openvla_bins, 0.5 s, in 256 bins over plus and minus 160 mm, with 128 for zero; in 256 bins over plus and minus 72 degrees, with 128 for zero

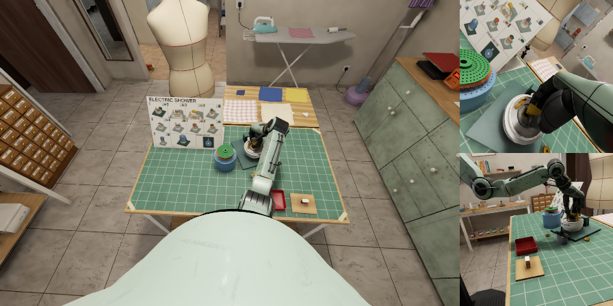R 141 -60 993, 0 59 81, -32 -77 56, 21, tips 19 33 149, 31 73 150, 8 73 150, -13 49 79. Camera 1750, 0 -58 -81

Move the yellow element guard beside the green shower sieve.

125 110 101 128 128 128 9 129 135 127 128 125 127 127 125 126 128 128 123
